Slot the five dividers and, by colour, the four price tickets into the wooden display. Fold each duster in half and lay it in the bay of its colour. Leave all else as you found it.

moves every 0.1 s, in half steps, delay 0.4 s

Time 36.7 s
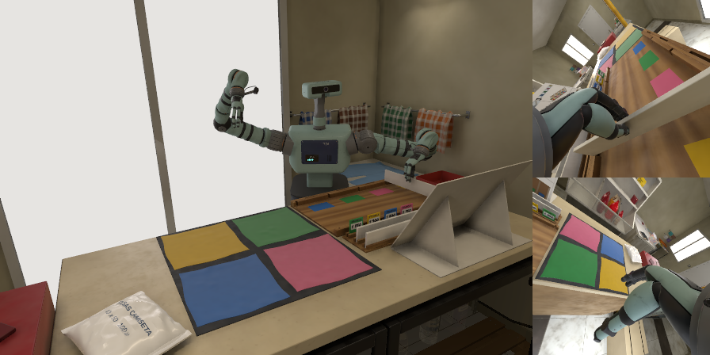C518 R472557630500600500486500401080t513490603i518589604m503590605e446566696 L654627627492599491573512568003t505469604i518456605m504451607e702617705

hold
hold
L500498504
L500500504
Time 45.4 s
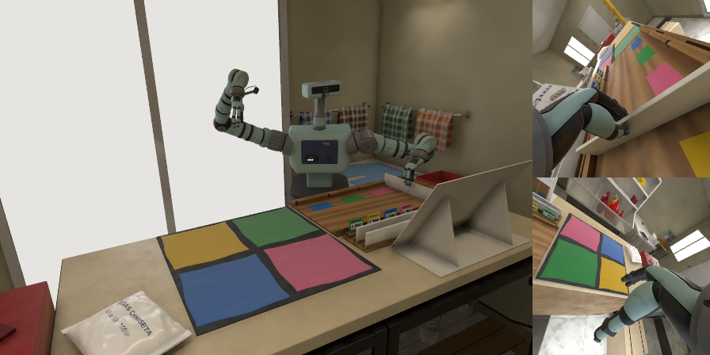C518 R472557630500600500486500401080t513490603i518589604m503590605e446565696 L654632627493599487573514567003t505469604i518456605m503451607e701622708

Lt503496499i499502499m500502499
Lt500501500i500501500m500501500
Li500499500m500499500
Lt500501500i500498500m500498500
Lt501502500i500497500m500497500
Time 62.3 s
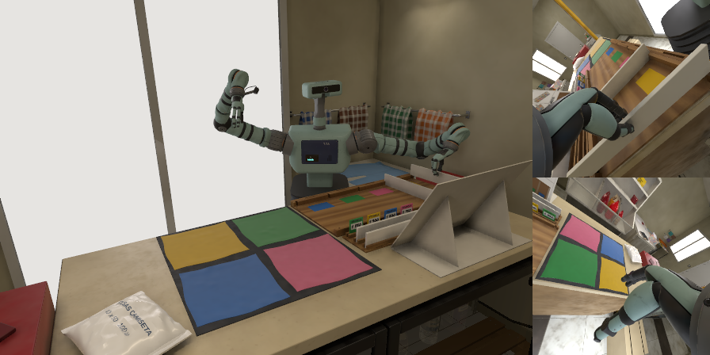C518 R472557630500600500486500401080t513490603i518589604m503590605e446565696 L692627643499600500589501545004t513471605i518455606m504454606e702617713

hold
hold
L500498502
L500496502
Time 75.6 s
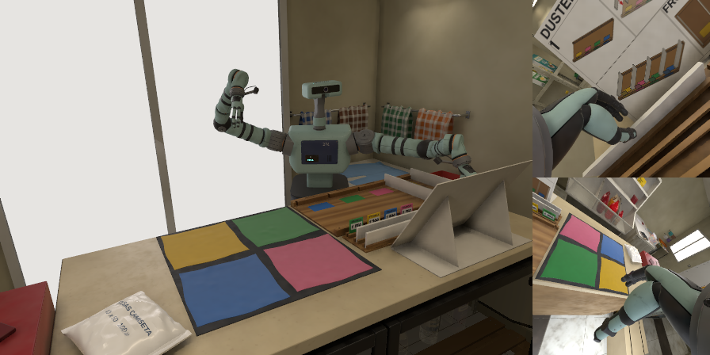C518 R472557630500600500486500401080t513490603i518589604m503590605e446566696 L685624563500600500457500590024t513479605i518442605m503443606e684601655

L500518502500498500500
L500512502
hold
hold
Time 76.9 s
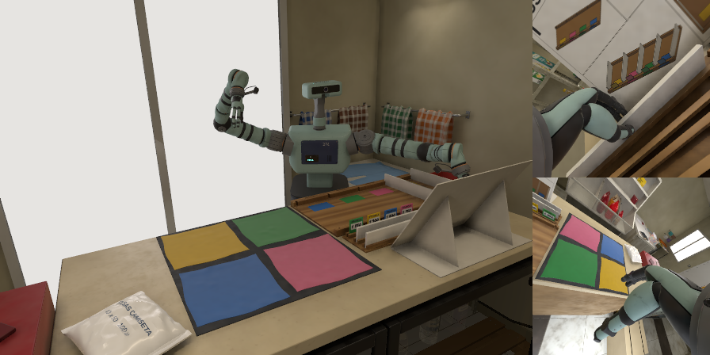C518 R472557630500600500486500401080t513490603i518589604m503590605e446566696 L686632563500600500456500590012t513472604i518446605m503449605e685605657

Li500505500m500499500
Lt500497499i499501499m500502499
Lt500491498i499502499m500504499
hold
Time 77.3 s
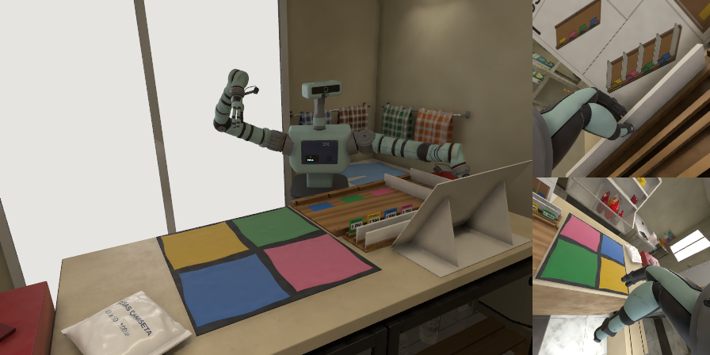C518 R472557630500600500486500401080t513490603i518589604m503590605e446566696 L686632563500600500456500590006t513470605i518451605m503452606e685605657

Li500503499
Lt501494499
Lt501494498
hold
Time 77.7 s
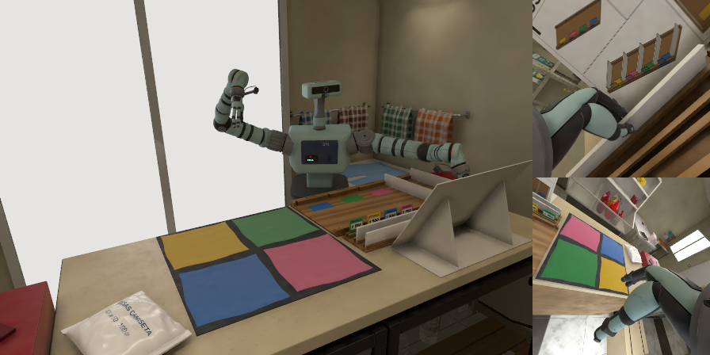C518 R472557630500600500486500401080t513490603i518589604m503590605e446566696 L686632563500600500456500590005t513470605i518453605m503453605e685605657

hold
hold
L498494502
L498488502
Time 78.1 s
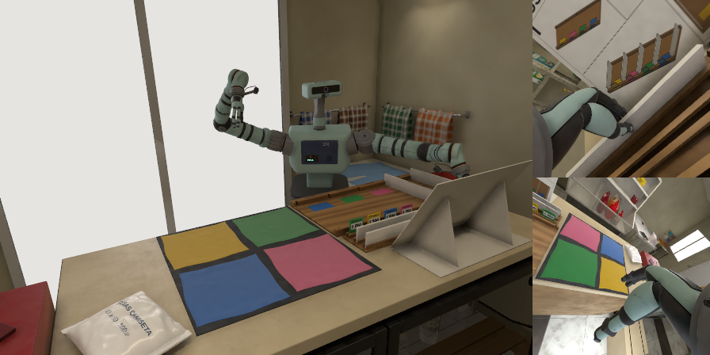C518 R472557630500600500486500401080t513490603i518589604m503590605e446566696 L686632563500600500456500590004t513469605i518453605m503452606e685605657

L500480504
L500472504
L500466504
L498460504
L498458504500502500500
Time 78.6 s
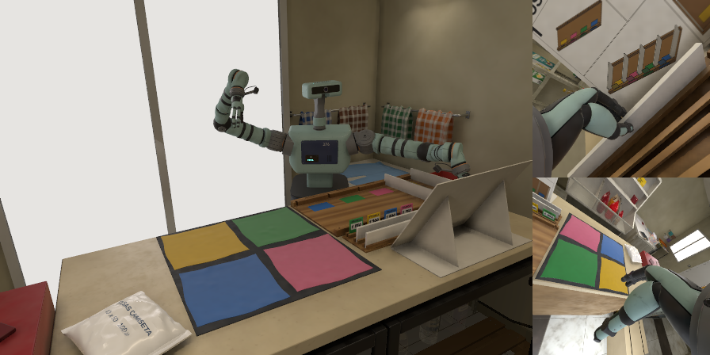C518 R472557630500600500486500401080t513490603i518589604m503590605e446566696 L686631563500600500456500590004t513470605i518453605m503452606e685605656

L498456506
L498456510
L495460512500502500500
L493468512
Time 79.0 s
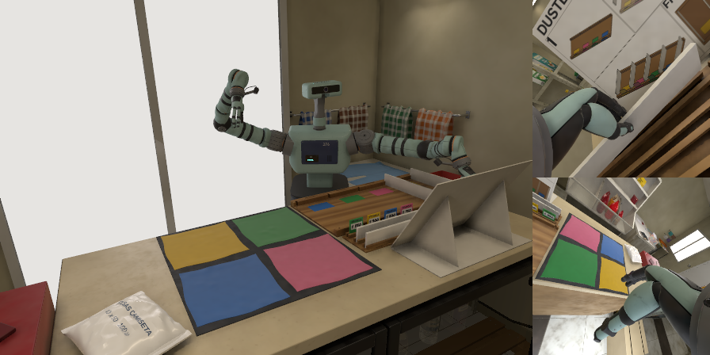C518 R472557630500600500486500401080t513490603i518589604m503590605e446566696 L685624563500600500456500590004t513469605i518452605m503453606e684602656

L496472510
L496476508
L498486506
Lt499495498m500504498
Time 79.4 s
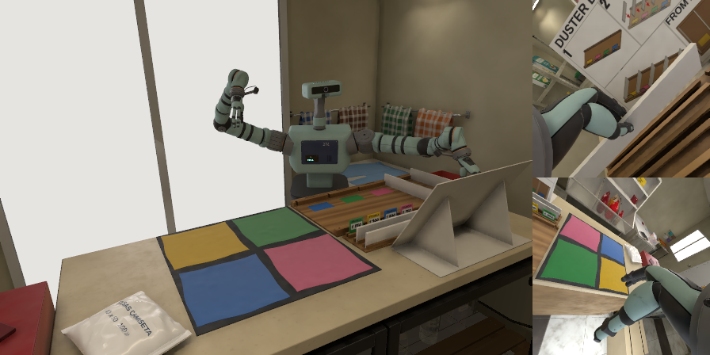C518 R472557630500600500486500401080t513490603i518589604m503590605e446566696 L685616565500600500458500591004t513469605i518452605m503453606e684598655

hold
hold
L489496512500506500500
L481494519500510500500
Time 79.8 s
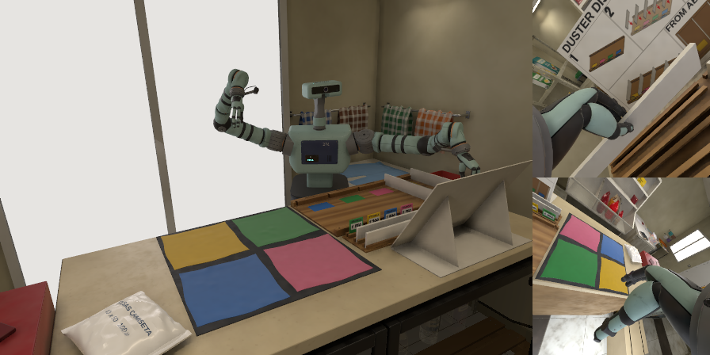C518 R472557630500600500486500401080t513490603i518589604m503590605e446566696 L684613566500600500458500591004t513469605i518452605m503453606e684597655

L479494521500510500500
L477494523500510500500
L477496523500512500500
L475496523500512502500
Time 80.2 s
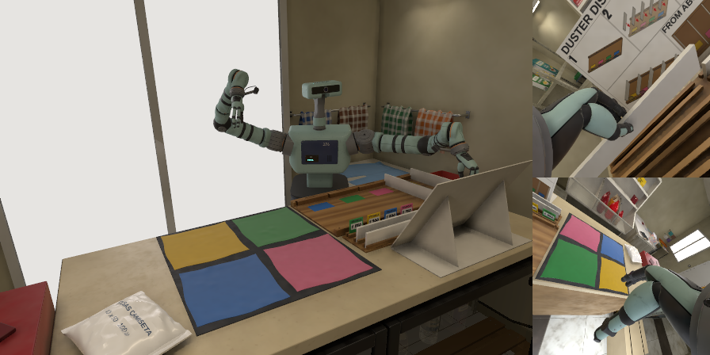C518 R472557630500600500486500401080t513490603i518589604m503590605e446566696 L683613567500600500460500592004t513470604i518453605m503453605e685597656

L475496523500514502500
L473494525500514500500
L471494527500516500500
L469494529500516502500
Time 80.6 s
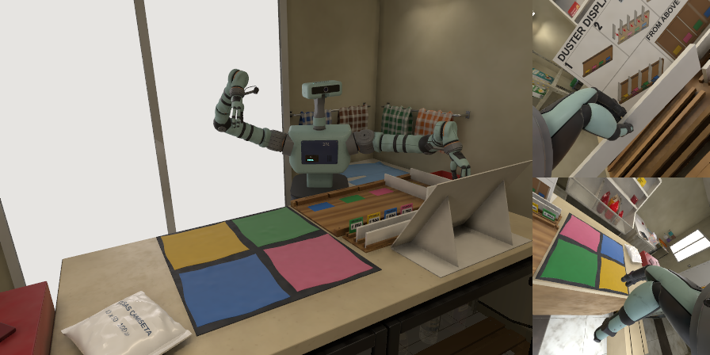C518 R472557630500600500486500401080t513490603i518589604m503590605e446566696 L678613571500600500468500595004t513470604i518453605m503453605e687597660

L467496530502518500500
L465496530502520500500
L463494530500520502500
L460496532500522502500
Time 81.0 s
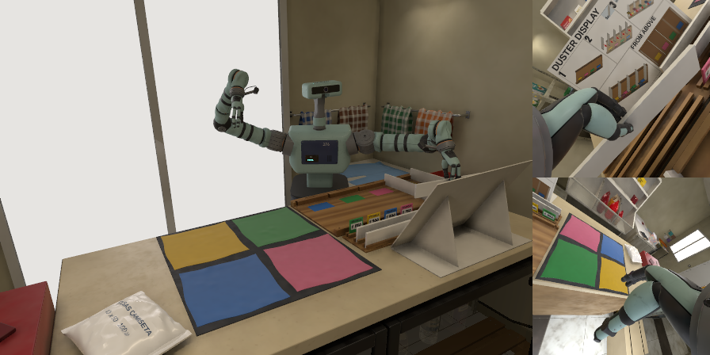C518 R472557630500600500486500401080t513490603i518589604m503590605e446566696 L672612576500600499479501598004t513470604i518453605m503454605e690596664

L460496534500524500500
L460496534500524500500
L456496534502526502500
L456496532502526502500
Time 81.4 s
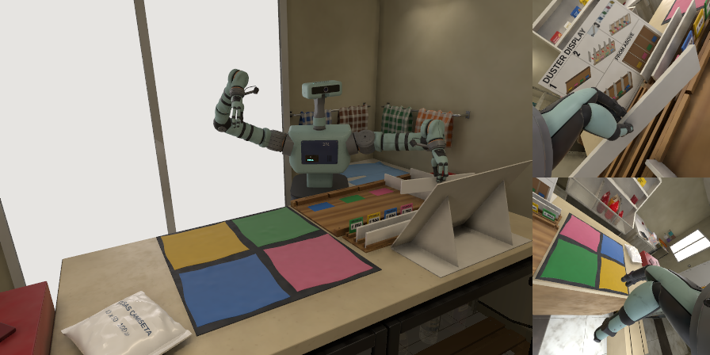C518 R472557630500600500486500401080t513490603i518589604m503590605e446566696 L663612583500600500494500600004t513470604i518453605m503454605e693595668

L456496532500528500500
L456496532500528500500
L457496530500528500500
L455496528500530502500
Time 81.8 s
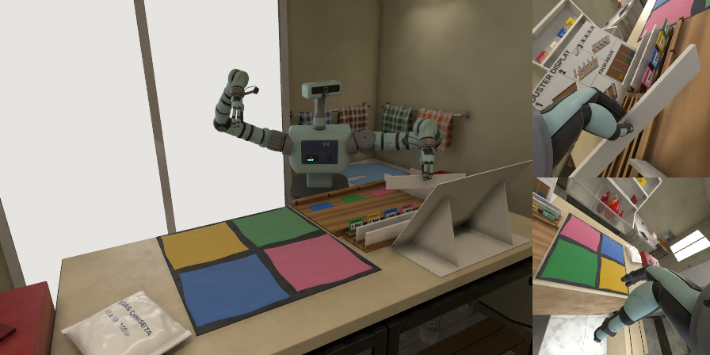C518 R472557630500600500486500401080t513490603i518589604m503590605e446566696 L654612589500600500513500599004t513470604i518453605m503454605e694594671

L453498528502530502500
L451498530502530500500
L449498530500532500500
L451500528500530502500e489526477
